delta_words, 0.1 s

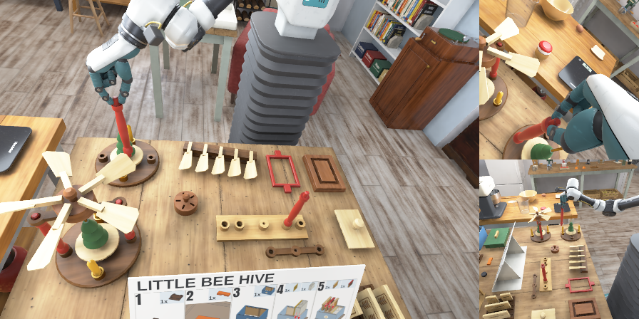R -223 390 492, 2 100 -9, -93 -2 -36, 1, tips 15 34 124, 17 56 125, 7 45 63, -10 43 56, -22 42 51. Base. Camera 714, 12 74 66, 99 -17 0

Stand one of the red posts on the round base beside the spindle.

R left 55 down 8 away 25 tipaway 3 cw 15 tipleft 1 close 1t501510496i501489496m500500501r500500500l501500500
